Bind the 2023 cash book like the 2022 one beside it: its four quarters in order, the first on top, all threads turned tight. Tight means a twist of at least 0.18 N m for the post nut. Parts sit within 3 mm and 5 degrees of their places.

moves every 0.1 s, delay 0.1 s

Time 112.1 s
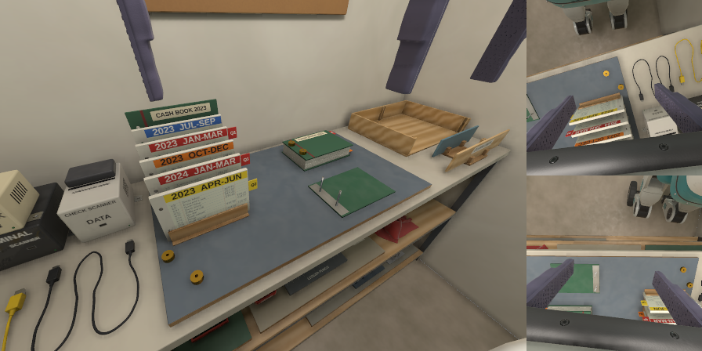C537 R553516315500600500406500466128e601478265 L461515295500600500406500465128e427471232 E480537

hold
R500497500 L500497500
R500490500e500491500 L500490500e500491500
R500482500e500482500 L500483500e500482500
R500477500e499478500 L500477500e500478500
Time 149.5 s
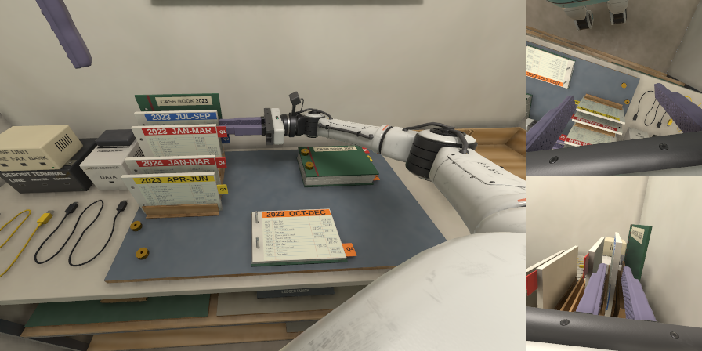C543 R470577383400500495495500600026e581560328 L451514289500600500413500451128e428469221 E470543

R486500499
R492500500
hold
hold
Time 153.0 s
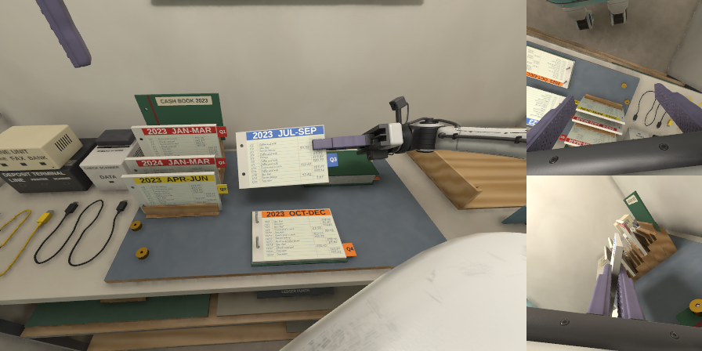C543 R532575354400509499507576565010e625536294 L451513289500600500413500451128e428468221 E470543

R509509469476502498500
R509510468476501498500
R509509469476501498500
R509510471477501498500
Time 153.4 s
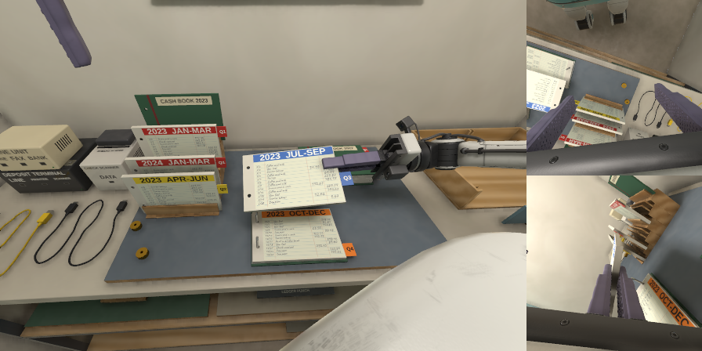C543 R536580340401513499512594532010e629531285 L451513289500600500413500451128e428469221 E470543

R508513473479501498500
R506521479484501498500
R504529486489501499500
R502528493494500500500
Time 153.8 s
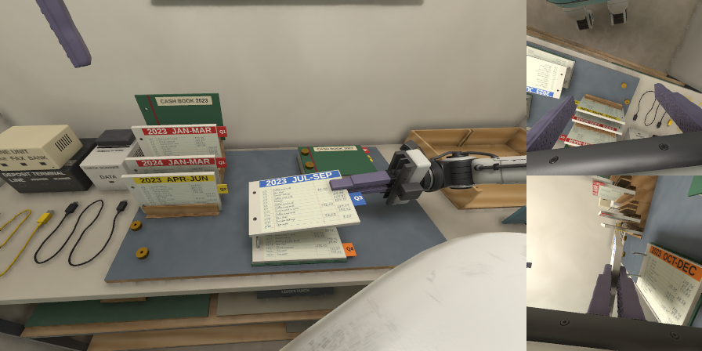C543 R539587330401516497516599504010e629526281 L451513289500600500413500451128e428469221 E470543

R501522498
R500512500
hold
hold
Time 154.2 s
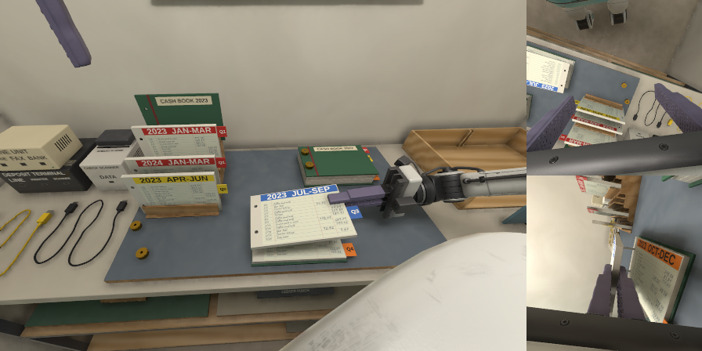C543 R540596329401516496516599501010e628529285 L451513289500600500413500451128e428469221 E470543

hold
R500503499
R500506497
R500508498499500502500
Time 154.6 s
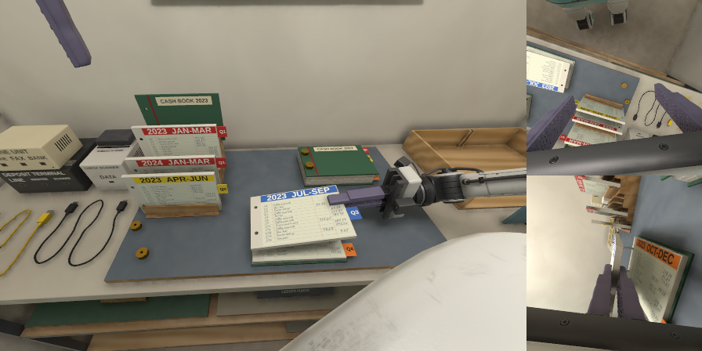C543 R540597329401516496516599501010e628530285 L451513289500600500413500451128e428469221 E470543

R500509499
R500508500
R500507500
R500504500500500500500
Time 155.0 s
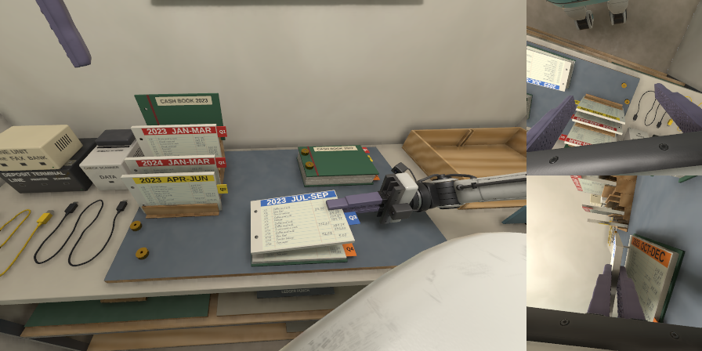C543 R540600328401515496515599501010e627532288 L451513289500600500413500451128e428469221 E470543

hold
hold
R500499499
hold
R500500500500500500540
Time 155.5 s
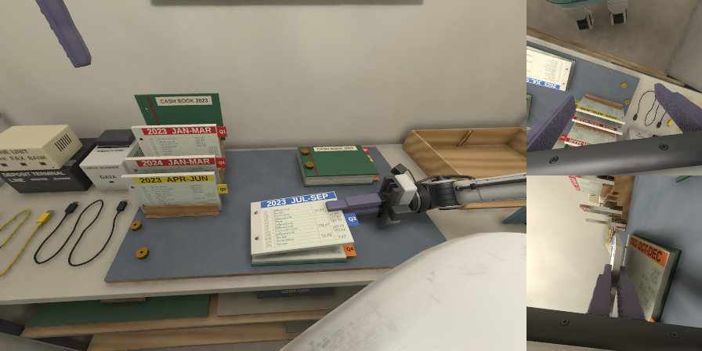C543 R540601328401516496516599501010e627532288 L451513289500600500413500451128e428469221 E470543

R500500500500500500540
R500499500500500501540
R500499500500500501540
R500500500500500501540
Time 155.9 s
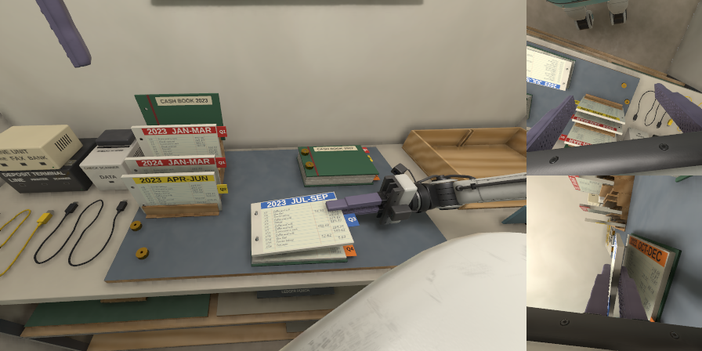C543 R540601328401516496516599501024e627532288 L451513289500600500413500451128e428469221 E470543

R500500500500500501540
R500500500499500500540
R500499500500500500527
hold
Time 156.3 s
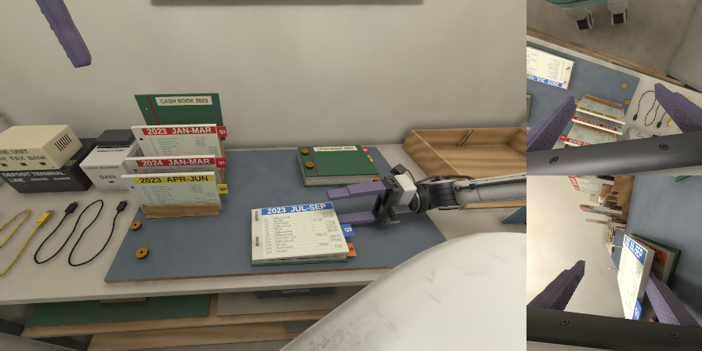C543 R540601328401516496516599501102e627532288 L451513289500600500413500451128e428469221 E470543

hold
R503500500
R508500501
R513500502
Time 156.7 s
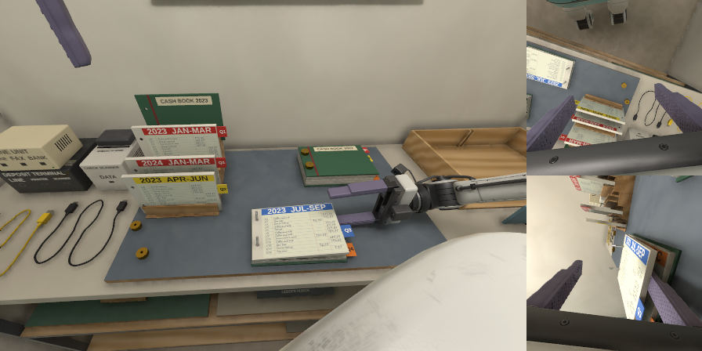C543 R541601328401515496515599501102e627532288 L451513289500600500413500451128e428469221 E470543

R514500502
R513500501
R513500502
R509500502
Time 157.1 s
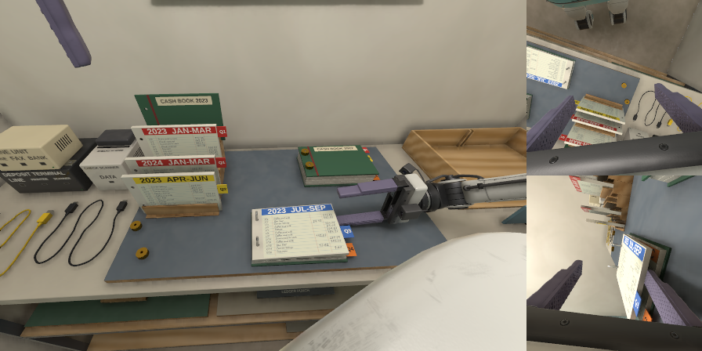C543 R546601329401515496515599501102e627532288 L451513289500600500413500451128e428469221 E470543

hold
hold
hold
R500490499500500500491
R500478500500500500477
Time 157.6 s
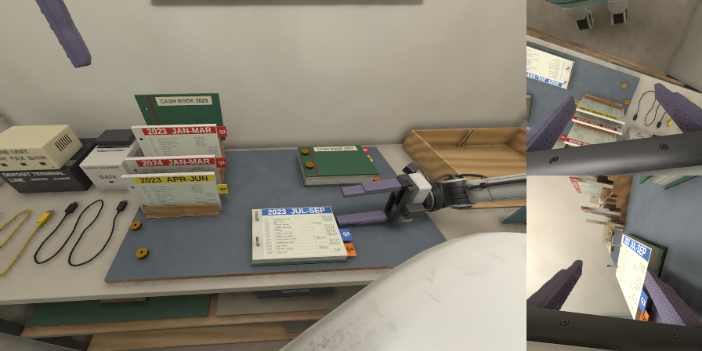C543 R548601329401515496515599501102e628531288 L451513289500600500413500451128e428469221 E470543

R500465500
R498457500501500500478e505483477
R493458502506499501500e505488477
R487465504511498502489e503494486
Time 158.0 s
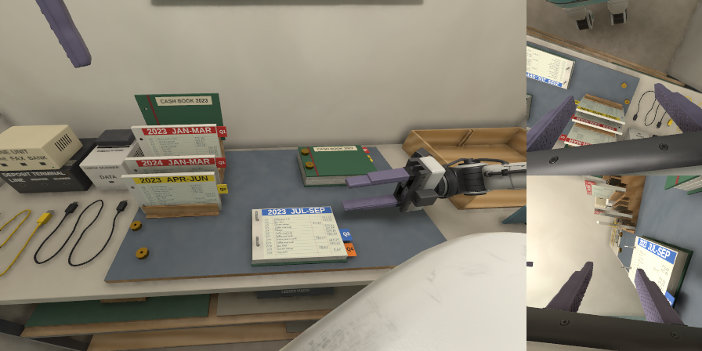C543 R548587329401516497516599502065e629524279 L451513289500600500413500451128e428469221 E470543

R481479506516498502500
R476491507521497502496
R472499508525497502500
R471504509526497502495
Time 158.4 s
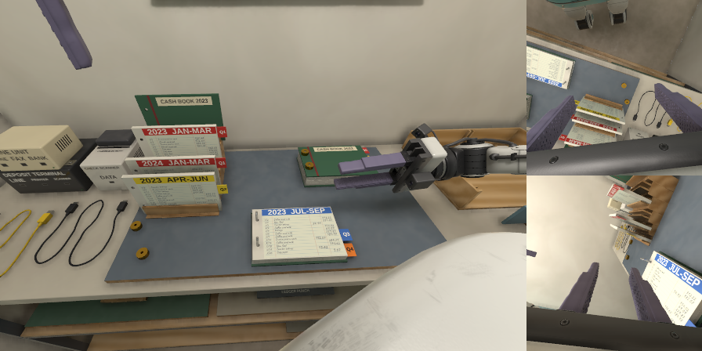C543 R540577332401515496513596526050e630525277 L451514289500600500413500451128e428469221 E470543

R470505508526497502500
R470505508526497502496
R471506508526497502500
R471506509526497502495
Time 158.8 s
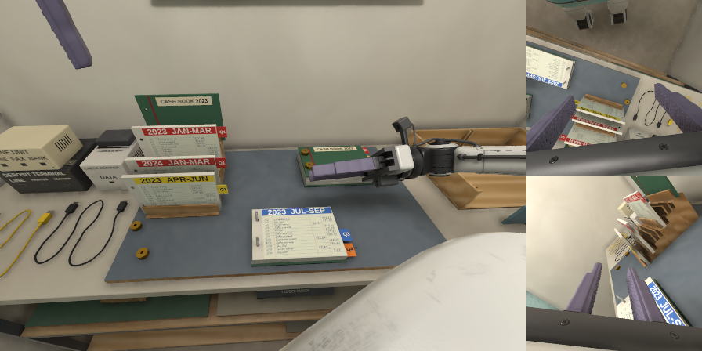C543 R526579335401513497508578562041e629531284 L451514289500600500413500451128e428469221 E470543

R470505509526497502500
R470505508526497502496
R471506508526497502500
R470506509526497502497
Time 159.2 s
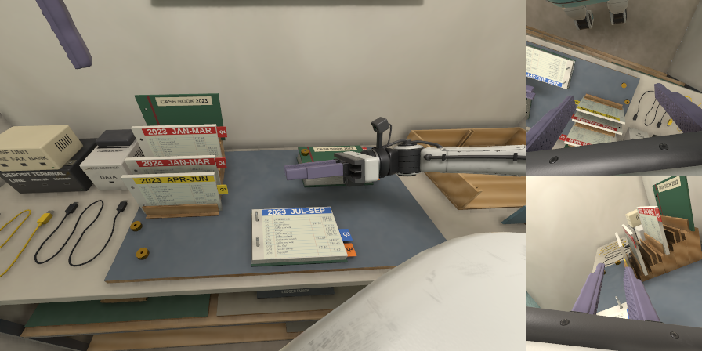C543 R513581339401511497502547588032e625538293 L451514289500600500413500451128e428469221 E470543

R468507508525497502500
R465508506523497502500
R461511504517498501500
R460512502511499501500
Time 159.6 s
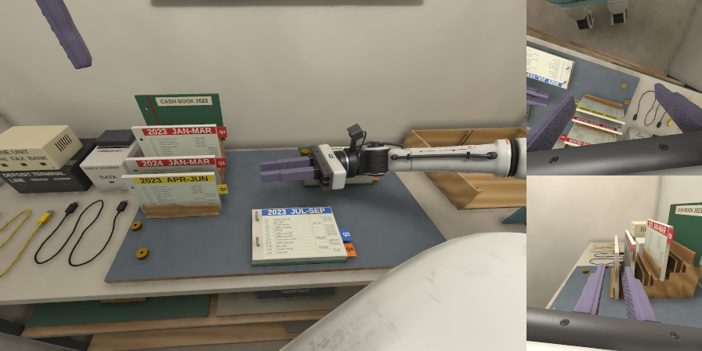C543 R498585343401509495496511599029e618544304 L451514289500600500413500451128e428469221 E470543

R468510501506500500500
R479508500502501500497
R490504499
hold
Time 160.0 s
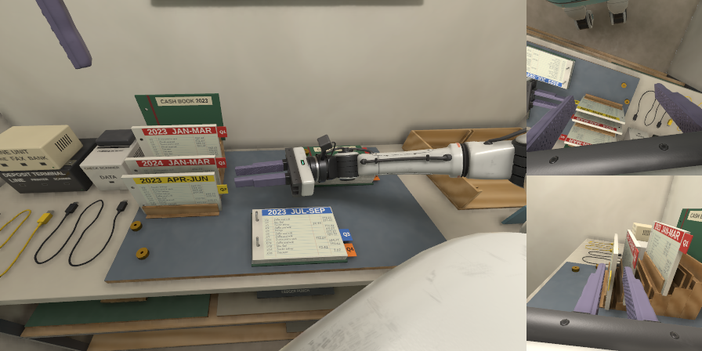C543 R484589343401509495495500600029e610551312 L451514289500600500413500451128e428469221 E470543

hold
R500500500
hold
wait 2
R492501500
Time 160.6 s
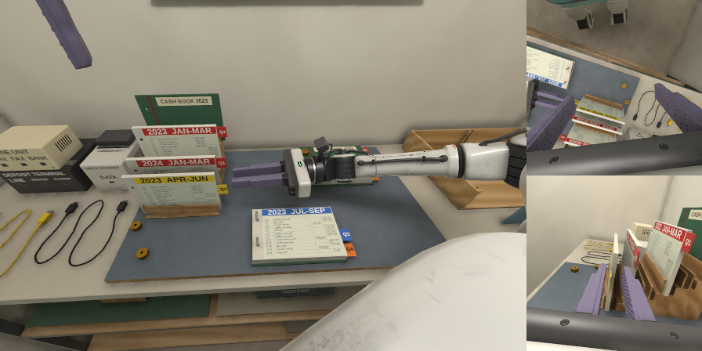C543 R483589343400509496496500600026e610551312 L451514289500600500413500451128e428469221 E470543

R484501499
R477502499
R474503499
R475503499e483506512
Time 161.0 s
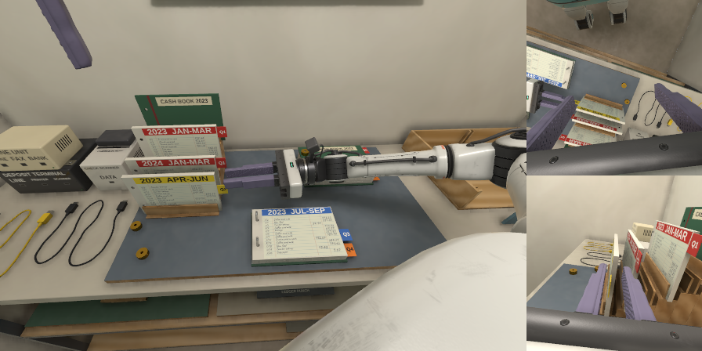C543 R477590343400509496496500600026e606554315 L451514289500600500413500451128e428469221 E470543

R477502499
R481501499
R485501499
R492501500
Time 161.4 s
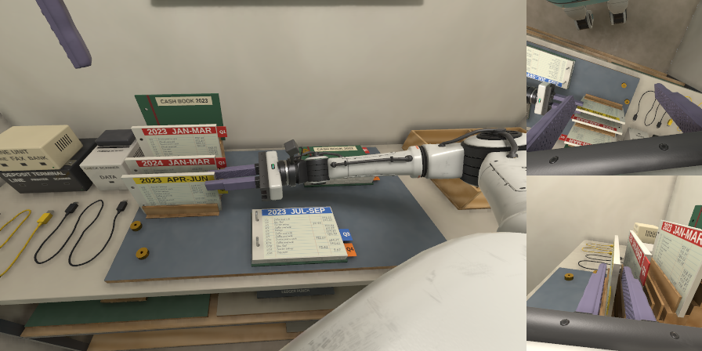C543 R467591342401509496496500600026e599557320 L451514289500600500413500451128e428469221 E470543

hold
R500500500
R500500500500500500474
hold
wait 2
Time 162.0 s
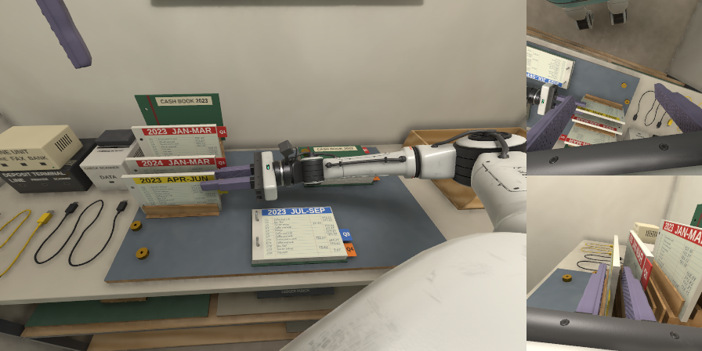C543 R465591342400509496496500600026e597557321 L451514289500600500413500451128e428469221 E470543

hold
hold
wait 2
R508492500
R517483500
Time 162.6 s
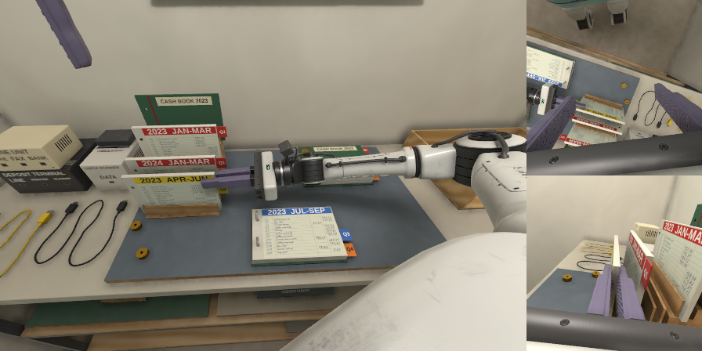C543 R465591342401509496496500600010e597557321 L451514289500600500413500451128e428469221 E470543

R526474501
R534472502
R542476502
R548483502
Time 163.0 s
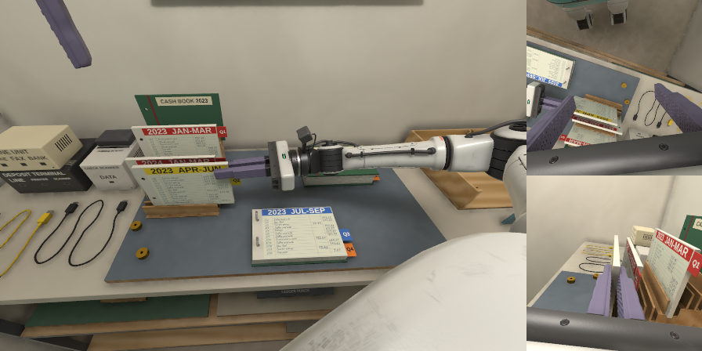C543 R476582343401510496496500600010e607549315 L451514289500600500413500451128e428469221 E470543

R551486502
R552487503
R553488503
R552488503
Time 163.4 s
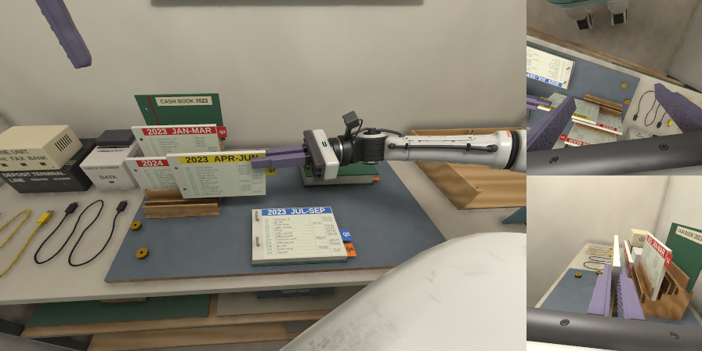C543 R498575344401510496496500600010e620542302 L451514289500600500413500451128e428469221 E470543

R550489503498500501500
R545491502496500500500e513494477
R534495500491501500500
R523499498486501500500
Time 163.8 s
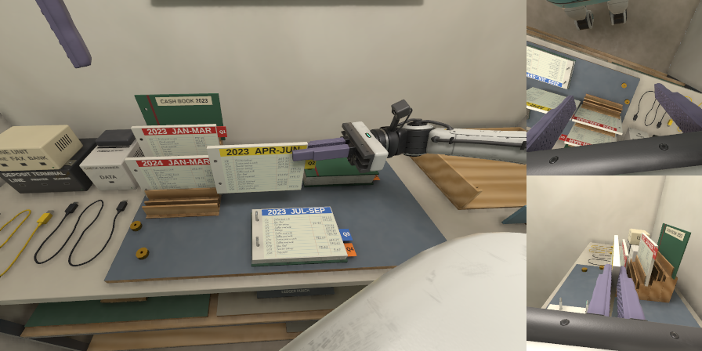C543 R520571345401511495496503600010e627537290 L451513289500600500413500451128e428469221 E470543

R514503496480502499500
R510506496477502498500
R508507495475502498500
R508507495475502498500
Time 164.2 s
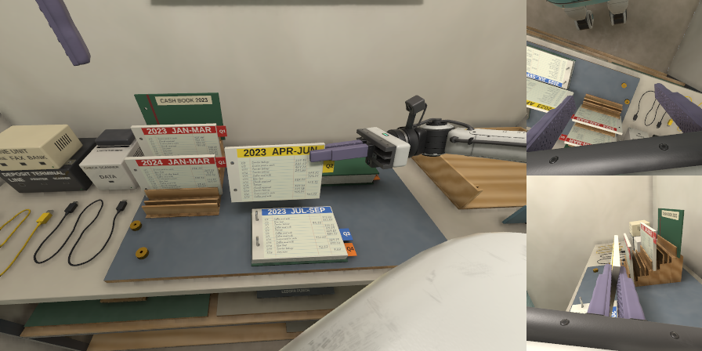C543 R528572343401512494498531595010e628535286 L451513289500600500413500451128e428469221 E470543

R508507494475502498500
R508507494475502498500
R508507494475502497500
R508506494475502497500
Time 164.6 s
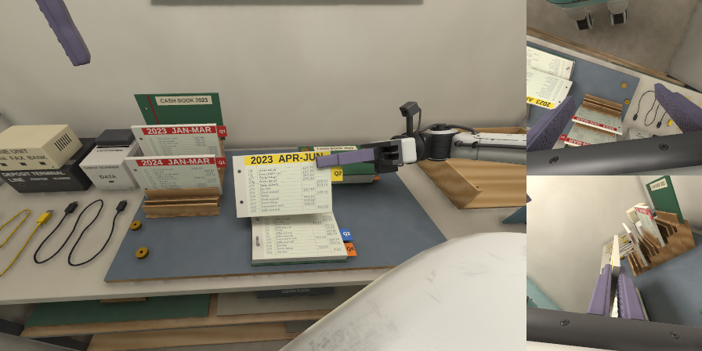C543 R531576340401513493503565576010e629533285 L451513289500600500413500451128e428469221 E470543

R508507495475502498500
R509507495475502498500
R508507494475502497500
R508507494475502497500
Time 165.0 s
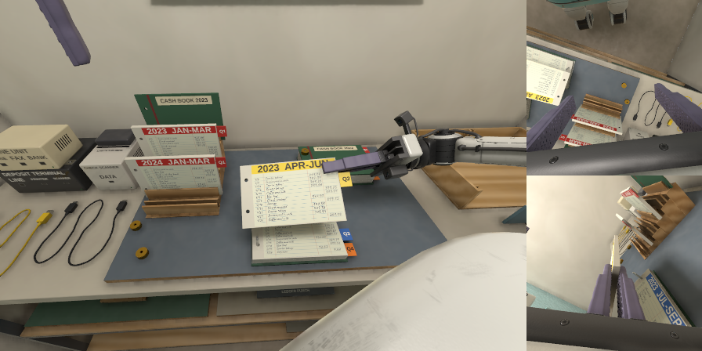C543 R535579338402515490509589545010e629532285 L451513289500600500413500451128e428469221 E470543

R508508494477502498500
R507511495479502498500
R505519496484501499500
R503527497489501499500
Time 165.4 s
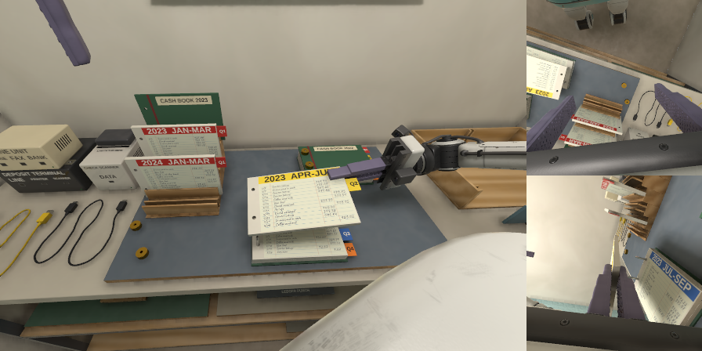C543 R539583335402515488514598511010e628531286 L451513289500600500413500451128e428469221 E470543

R501527499494500500500
R500522500498500500500
R500512500
hold
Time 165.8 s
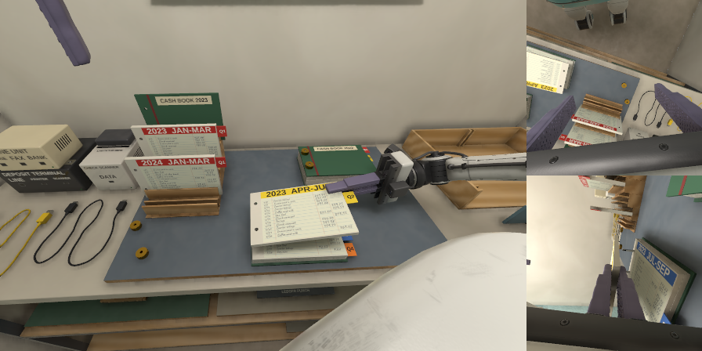C543 R540594335402515487515599501010e626535291 L451513289500600500413500451128e428469221 E470543

hold
hold
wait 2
R500503498499500501500
R500507496
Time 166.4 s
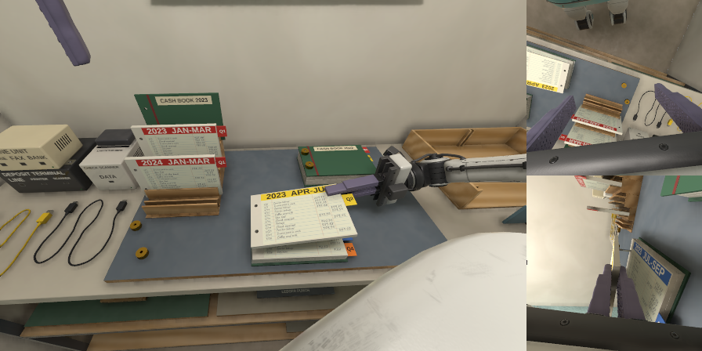C543 R540595335402515487515599501010e626535291 L451513289500600500413500451128e428469221 E470543

R500508497
R500508499
R500509500
R500508500
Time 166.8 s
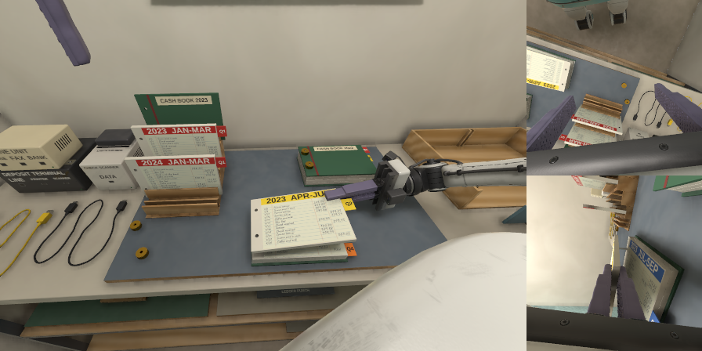C543 R540599334402515487515599501010e626536292 L451513289500600500413500451128e428469221 E470543

R500505500
hold
hold
hold
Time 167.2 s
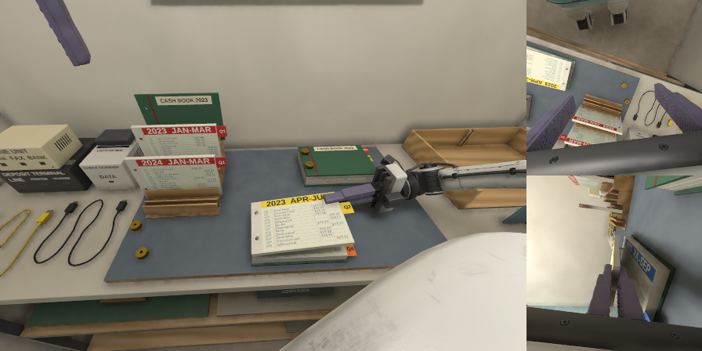C543 R540601334402515487515599501010e625537294 L451513289500600500413500451128e428469221 E470543

hold
R500499500500500500540
R500499500500500500540
R500499500500500501540
R500499500500500501540
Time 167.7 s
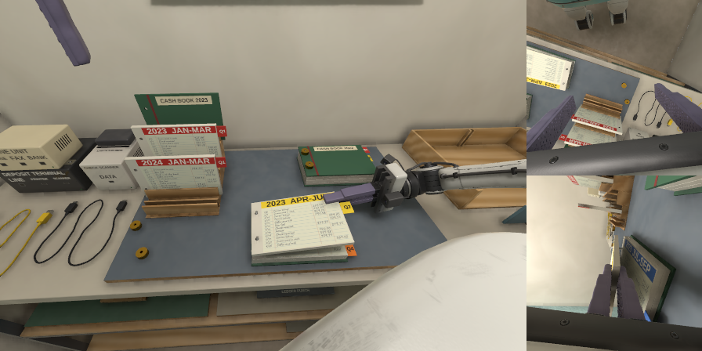C543 R540601334402516487516599501010e625537293 L451513289500600500413500451128e428469221 E470543

R500499500499500501540
R500499500499500501540
R500500499500500500530
hold
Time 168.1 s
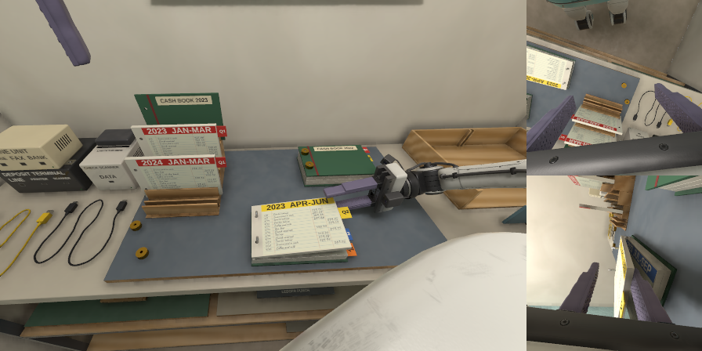C543 R540601334402515487515599500050e625537293 L451513289500600500413500451128e428469221 E470543

R500500500
hold
R501500501
R506500501
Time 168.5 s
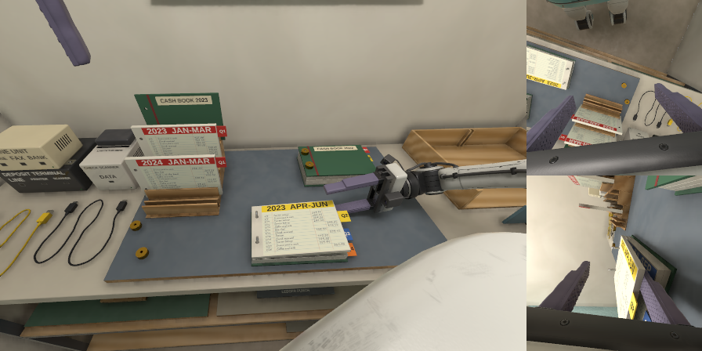C543 R540601334402515487515599501078e625537293 L451513289500600500413500451128e428469221 E470543

R511500502
R514500503
R514500503
R513500503
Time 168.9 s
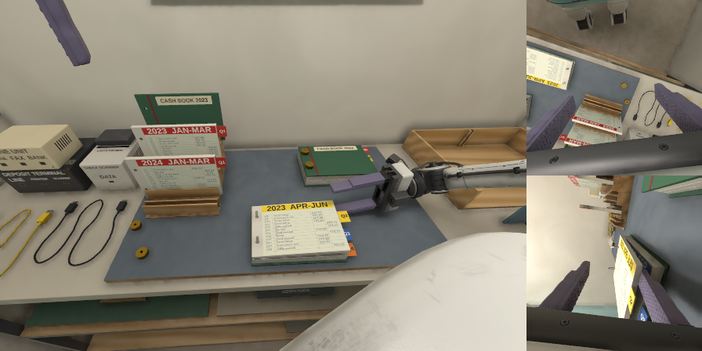C543 R544601335402515487515599501078e625537293 L451513289500600500413500451128e428469221 E470543

R511499503
R507499502
hold
hold
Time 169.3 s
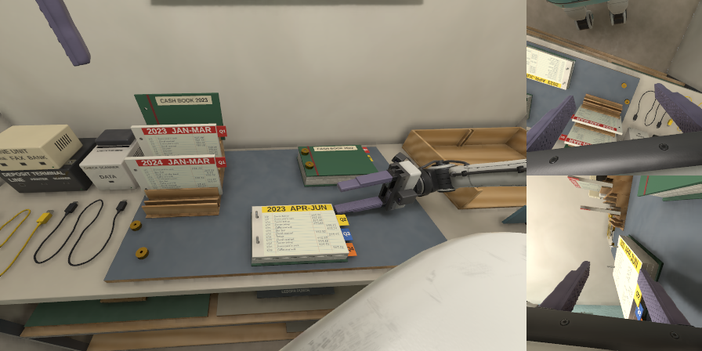C543 R548601336402515487515599501078e625537293 L451513289500600500413500451128e428469221 E470543

hold
R500490500500500500496
R500478500500500501489
R499465500e508488482
R498457501502500500493
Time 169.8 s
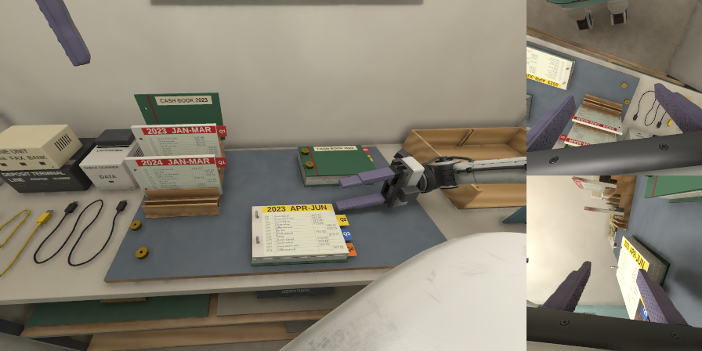C543 R548596336402515487515599501067e626535291 L451513289500600500413500451128e428469221 E470543

R493458505506499501500
R487464509511499502494
R480476515517499503500
R475489519522500504496
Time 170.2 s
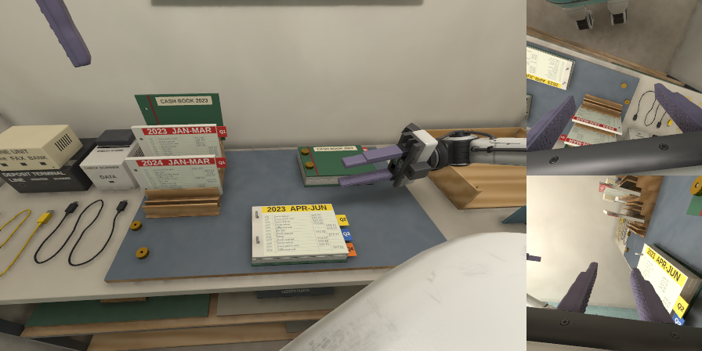C543 R545579338402515488514599510054e629530284 L451513289500600500413500451128e428469221 E470543

R471497521524499505500
R470501522525499505495
R469503523526500505500
R469503523526500505496
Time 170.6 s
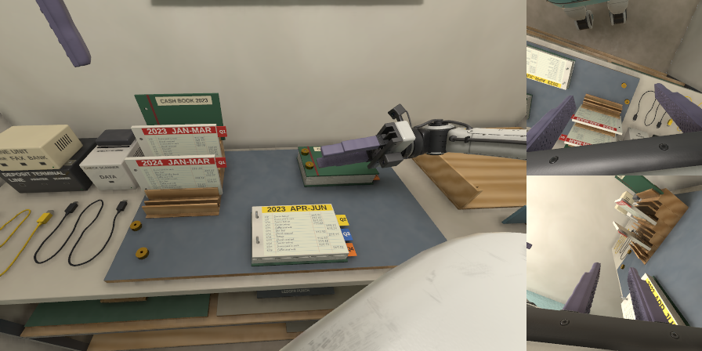C543 R533576347401513491507589545045e626535291 L451513289500600500413500451128e428469221 E470543

R470503522526500505500
R470503522526500504495
R470503522526500504500
R470503522526500505496
